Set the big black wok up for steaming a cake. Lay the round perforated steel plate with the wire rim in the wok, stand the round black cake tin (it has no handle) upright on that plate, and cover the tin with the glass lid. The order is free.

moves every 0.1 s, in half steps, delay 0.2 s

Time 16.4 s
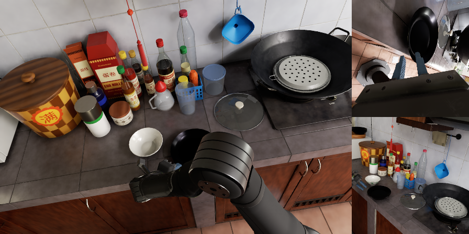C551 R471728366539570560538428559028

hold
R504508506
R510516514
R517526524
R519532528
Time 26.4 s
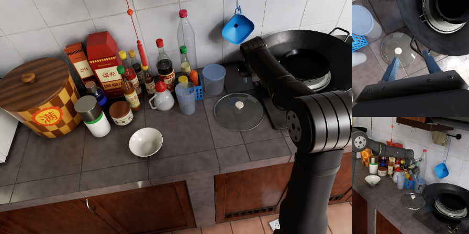C551 R549686436517592536598487486066

R466558503498514514500
R486572514498508508500
R500582520500502504500
R509590524
R515592526
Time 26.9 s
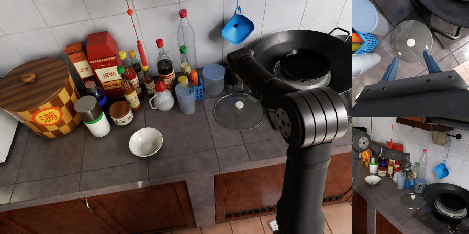C551 R539701437511594532596499471066

R515588526
R510580522
R506558516
R506536510
R504516504
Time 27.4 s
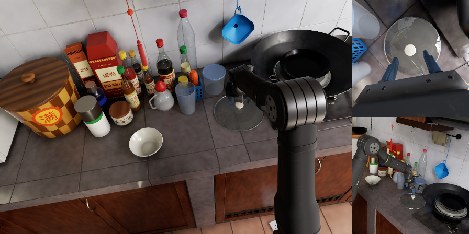C551 R542725443510594532596500471066

hold
hold
hold
R498510506
R498522510
R500530510
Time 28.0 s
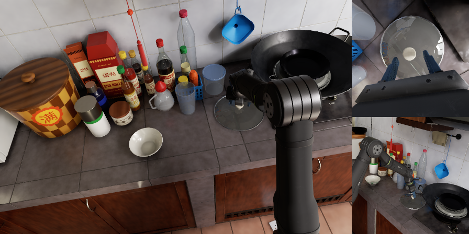C551 R543728444510594533596500471066

R504530510
R504526510
R502518506
R500508502
hold
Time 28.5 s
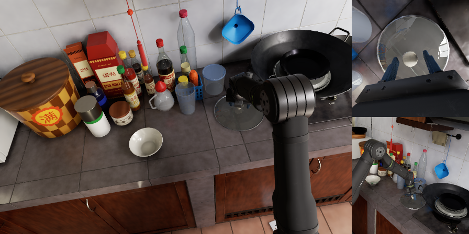C551 R543735447510594533596500471066

R500500500500502500460
R500500500500502500460
R500500500500500500460
hold
hold
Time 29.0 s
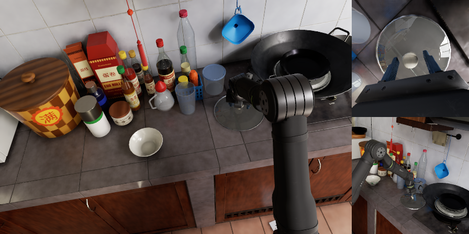C551 R543736447510594533596500471066

R500500500500500500460
R500500500500500500490
R500500500500500500490
R500500500500500500490
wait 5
R500490500
R498476498
R492454488
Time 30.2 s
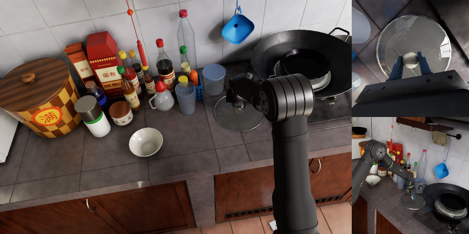C551 R543736447510594533596500471039

R481440472
R467440449
R454444429
R450442423
R452442429
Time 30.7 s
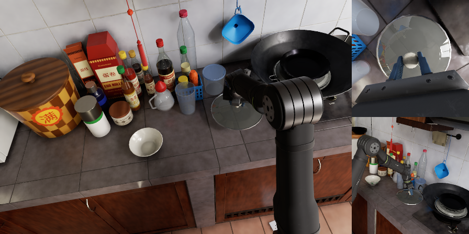C551 R536721436510594533596500471039

R459432439
R469422453
R481410470
R492404486
R502402498
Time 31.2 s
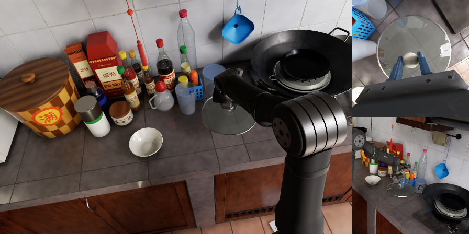C551 R527702422510594533596500471039

R512408510
R532424521
R549446531
R565468541
R579486550
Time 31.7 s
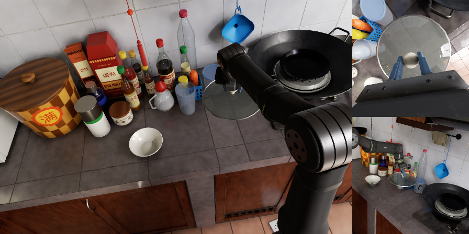C551 R533680425510594532596500471039

R591496556
R591498556
R591498558
R591498556
R593498558
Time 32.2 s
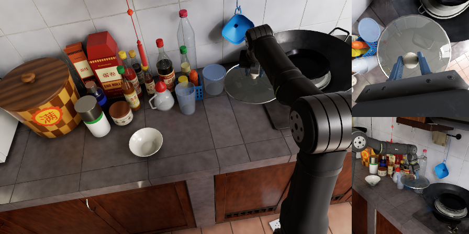C551 R557678440509594532596500471039

R591498556
R591500556
R593498558
R593498558
R591498556
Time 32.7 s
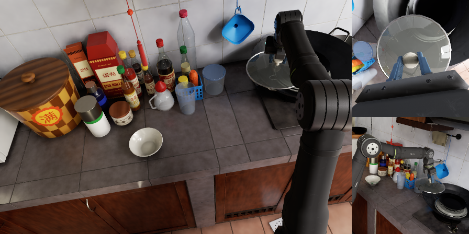C551 R583678456510594532596500471039

R591500556
R589500558
R583508552
R577520546
R559540537
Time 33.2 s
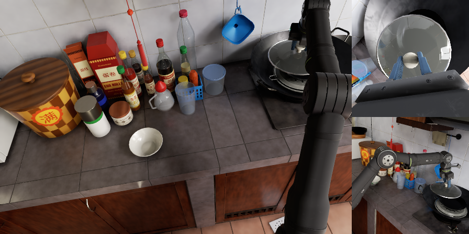C551 R607679471510594532596500471039

R534554523
R520546514
R512528506
R506514502
hold
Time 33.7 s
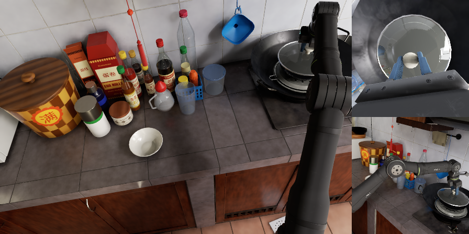C551 R618690478510594533596500471039

hold
R498498500
hold
R498498500
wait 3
R500508502
R500520502500500498500
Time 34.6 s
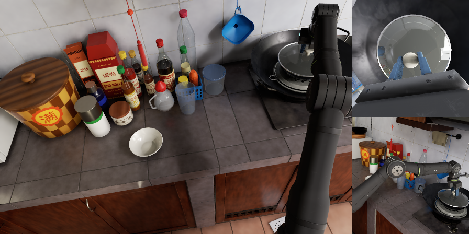C551 R618691478510594533596500471039

R500526502
R500526502
R502520502
R500514500500500500527
hold
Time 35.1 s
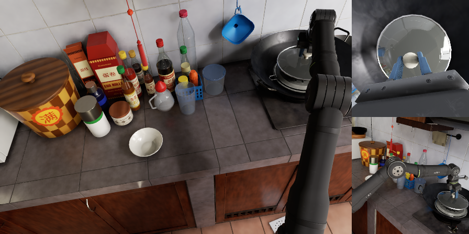C551 R618697479511594533596499471039

hold
hold
R500502500
hold
hold
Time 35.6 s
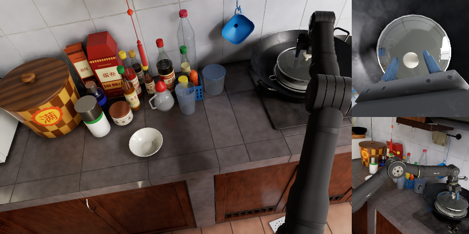C551 R618698478511594533596499471066

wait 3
R502500498
hold
R502500500
hold
hold
R498486496
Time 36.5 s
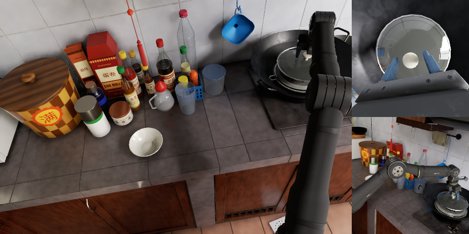C551 R618698478511594533596499471066

R498466492
R496440484
R491424472
R483430446
R476448422
R472456409
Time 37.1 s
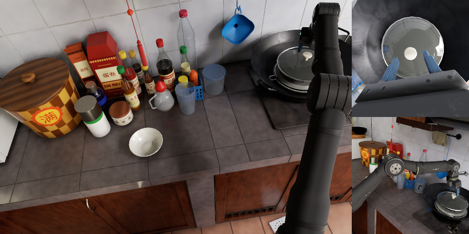C551 R616684473511594533596499471066

R470466407
R468466403
R472468411
R481476434
R487486458
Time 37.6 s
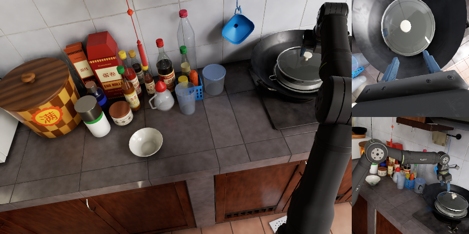C551 R608673448511594533596499471066

R494496482
R498498494
hold
hold
hold
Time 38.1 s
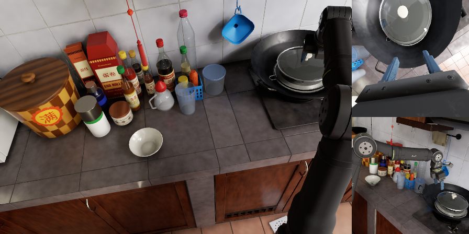C551 R606671440511594533596499471066

hold
hold
hold
hold
hold
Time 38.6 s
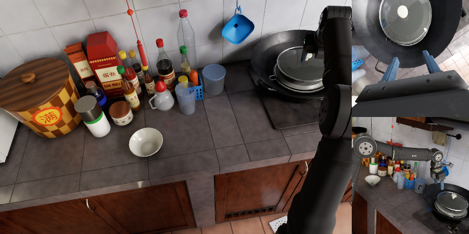C551 R606671440511594533596499471066

hold
hold
hold
hold
hold
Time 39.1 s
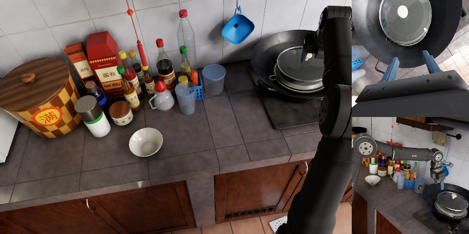C551 R606671440511594533596499471066

done
